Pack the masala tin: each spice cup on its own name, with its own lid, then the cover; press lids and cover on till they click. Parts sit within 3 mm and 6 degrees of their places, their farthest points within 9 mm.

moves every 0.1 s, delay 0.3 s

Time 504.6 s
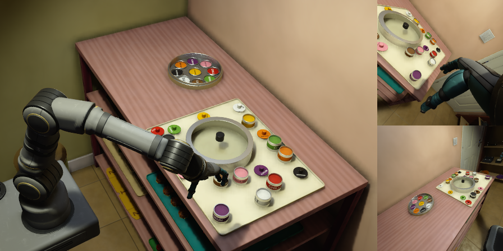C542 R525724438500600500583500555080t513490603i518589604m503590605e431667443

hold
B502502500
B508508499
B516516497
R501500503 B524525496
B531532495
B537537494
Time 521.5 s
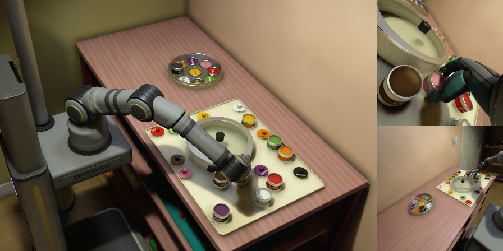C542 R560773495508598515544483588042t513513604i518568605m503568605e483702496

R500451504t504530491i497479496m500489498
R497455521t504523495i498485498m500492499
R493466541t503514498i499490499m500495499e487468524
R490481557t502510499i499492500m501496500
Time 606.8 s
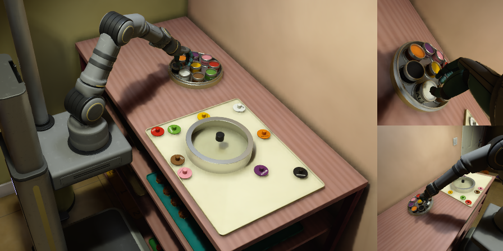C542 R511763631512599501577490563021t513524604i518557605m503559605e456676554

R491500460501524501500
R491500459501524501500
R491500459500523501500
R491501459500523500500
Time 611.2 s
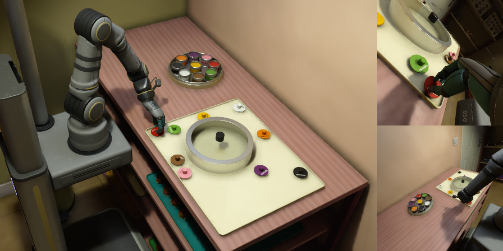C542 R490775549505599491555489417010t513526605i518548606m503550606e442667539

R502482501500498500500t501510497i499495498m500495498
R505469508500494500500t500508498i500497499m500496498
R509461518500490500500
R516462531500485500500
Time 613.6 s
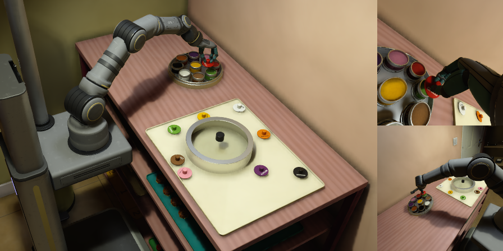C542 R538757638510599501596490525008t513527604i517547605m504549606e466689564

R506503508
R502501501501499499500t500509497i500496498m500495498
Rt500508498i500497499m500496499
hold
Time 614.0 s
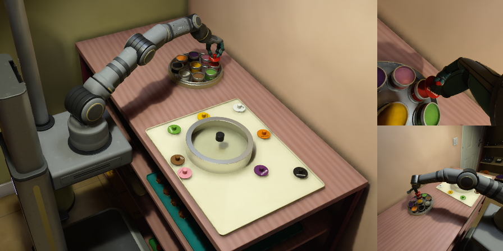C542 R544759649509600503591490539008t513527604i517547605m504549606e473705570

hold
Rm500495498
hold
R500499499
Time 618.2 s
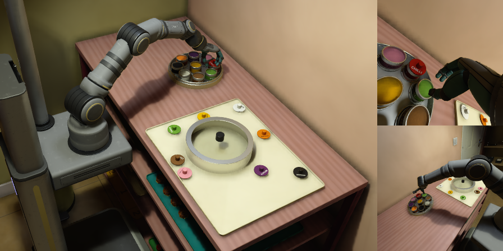C542 R540760632510600502597490521029t513518604i518560605m504560605e467690563

R486500436499521502500
R486500436499520502500
R487500436499521502500
R487500437500521502500
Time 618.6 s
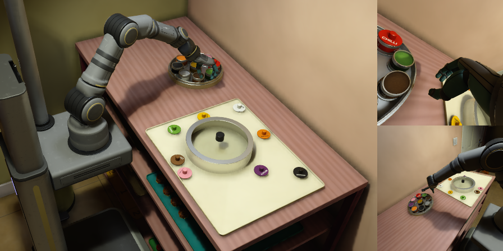C542 R534760609508600500600492495029t513518604i518560605m504560605e459678555

R487500437500521502500
R487500436500520502500
R487500436500520502500
R487500436500521502500
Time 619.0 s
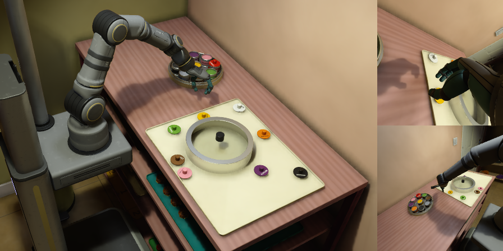C542 R528760587506600498595494470029t513518604i518560605m504560605e453672547

R486500437500521502500
R486500437500521502500
R487499437500520501500
R487500437500520501500
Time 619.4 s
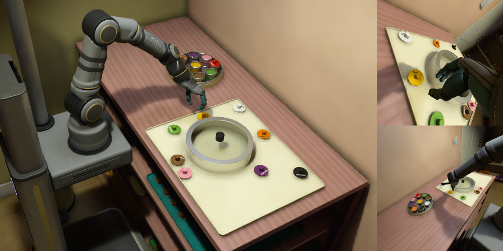C542 R522760564503600498585496447029t513518604i518560605m504560605e447668539

R487501437500520501500
R487504438501521501500
R488509441501520501500
R489514446501518501500
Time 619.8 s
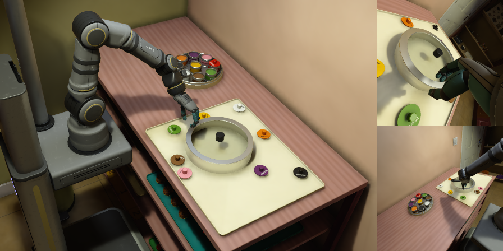C542 R516760541502600498569498427029t513518604i518560605m504560605e441665531

R491520459500514501500
R494522474500510501500
R498517488500506501500
hold
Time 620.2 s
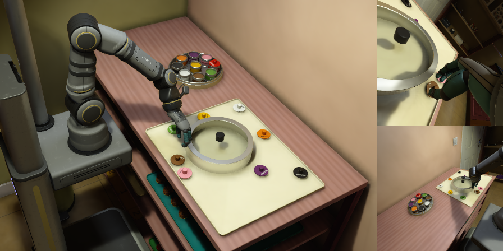C542 R511763520500600500549500413028t513518604i518560605m504560605e438665526

hold
hold
hold
hold
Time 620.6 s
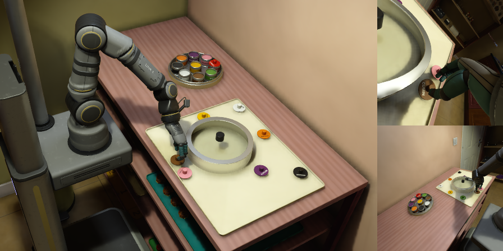C542 R509769513499600500540501408028t513518604i518560605m504560605e443665528

hold
R501500501
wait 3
R500508500
R499515501499500499500t500503500i500497500m500498500
R499517501t500505500i500494500m500496500
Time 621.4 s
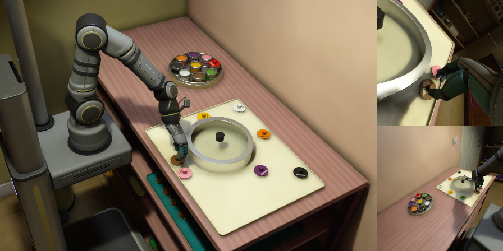C542 R509769513499600500540500408028t513518604i518560605m504560605e443665528

R499514501
R500508500t500504500i500494500m500496500
Rt500504500i500494500m500496500
Rt500504500i500494500m500496500
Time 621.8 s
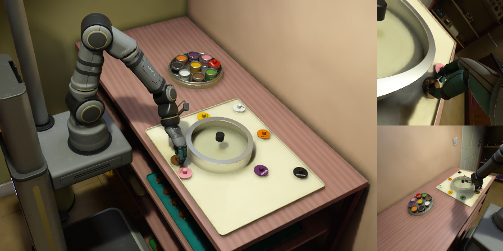C542 R509774514500600499540499408022t513522604i518556606m504557605e446666530

Rt500504500i500494499m500496500
Rt500499500i500494500m500496501
Ri500499500m500496501
Rm500495500
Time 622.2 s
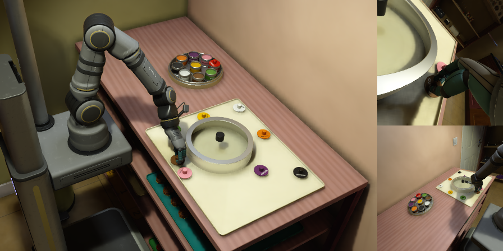C542 R508775514500600499540499408013t513525605i518549606m504552605e448667531

R500499500t500504499i500496499m500499499
R500492500t501509498i499493498m500499499
R501481500m500500499
R501467502500499500500t500509498m500498499
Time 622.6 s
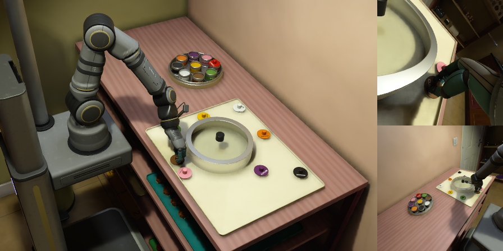C542 R508775514500600499540499408012t513524605i518548606m504548606e448667531

R502458507500498501500i500494498
R504460522500495501500t501508498
R506469539500492500500t501509498m500497499
R508481553500490500500t501510497i499493497m500497498
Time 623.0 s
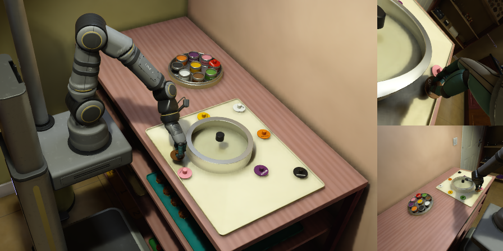C542 R509768514500600499540499409009t512526604i518546606m504549605e443665528

R508490559500490500500t502511497m500496498
R508497562500490501500
R509499562501490500500
R509500562501489500500
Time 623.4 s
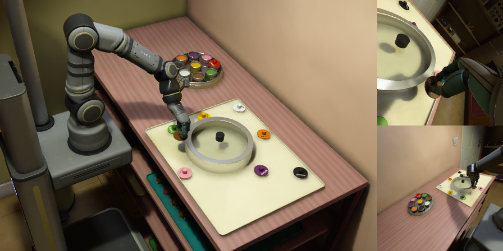C542 R511757528500600499549499413008t512526604i518545605m504549605e436665526

R509500561501489500500
R508500561500489500500
R508500561500489500500
R508500561500490500500
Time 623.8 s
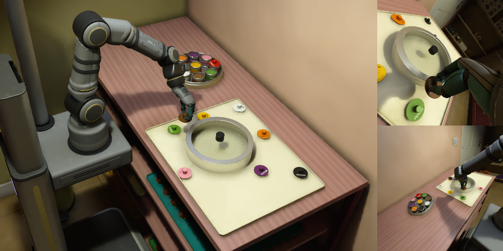C542 R515756550500600499560499420008t513527604i518545605m503549605e442666533

R509500561501490500500
R509500561501489500500
R509500561501489500500
R508500561501489500500
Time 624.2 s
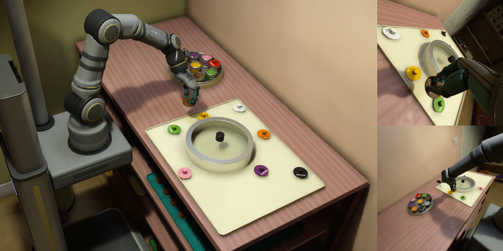C542 R518756573500600499570499428008t513527604i518545605m503549605e449669542

R508500560501489500500
R509500560501489500500
R509501560501490500500
R509502559500490499500
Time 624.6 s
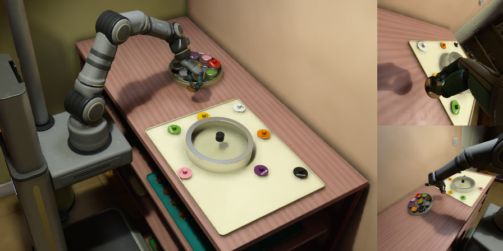C542 R522757595500600499579500438008t513527604i518545605m503549605e455675553

R508504555500490499500
R506506545501492500500
R505508532501494500500
R503506517
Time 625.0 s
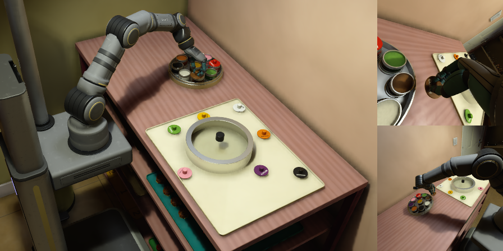C542 R526757617500600499586499449008t513527604i518545605m503549605e460685564

R502503507
hold
hold
hold
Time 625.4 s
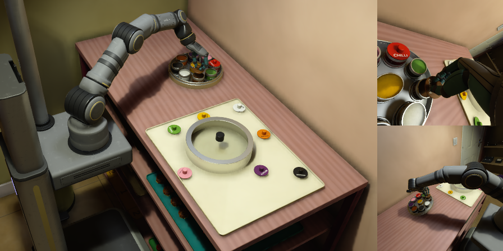C542 R528760628500600499589500455008t513527604i518545605m503549605e463696572

hold
hold
hold
R500499498
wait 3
R502507501
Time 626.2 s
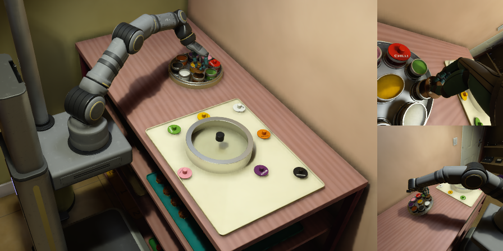C542 R528760628500600499589500455008t513527604i518545605m503549605e463696572

R503514501
R503517501
R502514500
R501512499
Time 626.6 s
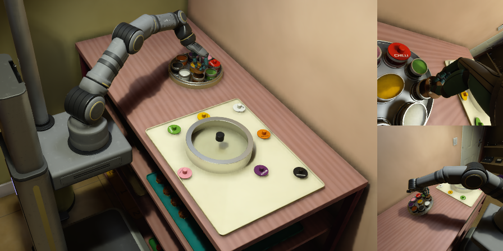C542 R528761628500600499589500455008t513527604i518545605m503549605e463696572

R501512499
R500513499
R500514499
R500514499
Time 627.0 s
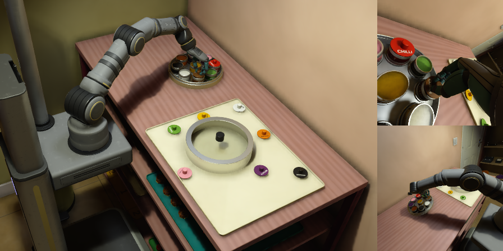C542 R529766628500600499589500455008t513527604i518545605m503549605e464698573

hold
R501508499
R501503499
R501498499
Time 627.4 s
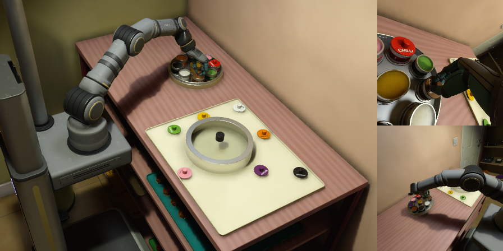C542 R528767628501600500589500455007t513527604i518545605m503549605e464699573

R501495499
R500494499
hold
R500497499
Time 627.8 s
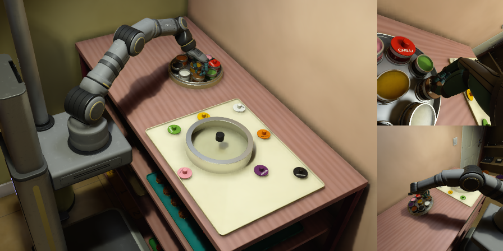C542 R529767628500600500589500455007t513527604i518545605m503549605e464699573

hold
hold
hold
R501502499
R501504499t501508498i499495498m500497499
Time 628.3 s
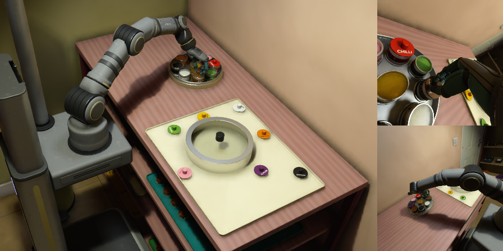C542 R529766628500600499589500455007t513527604i518545605m503549605e464698573

R500504499t500503499i500498499m500499499
R500504499t500499500i500501500m500501500
R501503499t500499500i500501500m500502500
R500499499t500498500i500502500m500502500
R500492496t500498500i500503500m500503500e502494494
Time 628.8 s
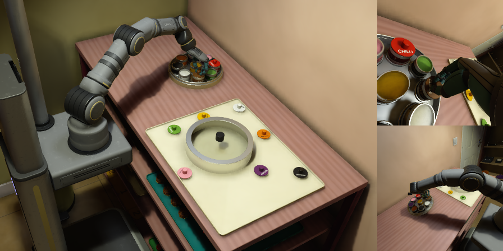C542 R529766628500600499589500455008t513526604i518545605m503549605e464699573

R498484490t500494500i500508500m500506500
R494481475500501500500t500492500i500513500m500508500
R489485460500502500500t500494500
R487491447500504500500t500498500i500506500
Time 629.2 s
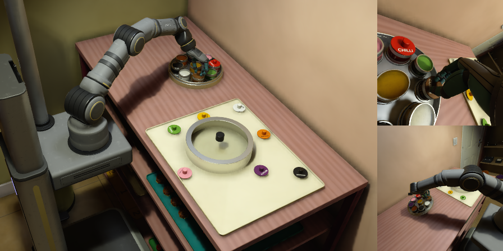C542 R528767628500600499589500455013t513524604i518547605m503552605e464698573

R485495442500504500500t500501500
R485498441500504500500
R484499441500504500500
R485499441500504501500
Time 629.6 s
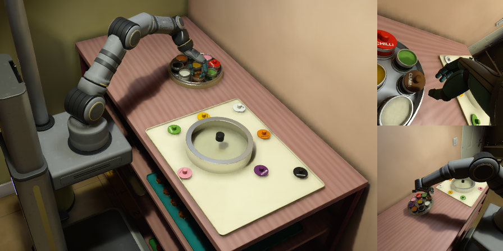C542 R525761616500600500588499453029t512517604i518559605m503559605e460686564

R484499441499504501500
R485500441499504501500
R485501441499504500500
R485504442500504500500
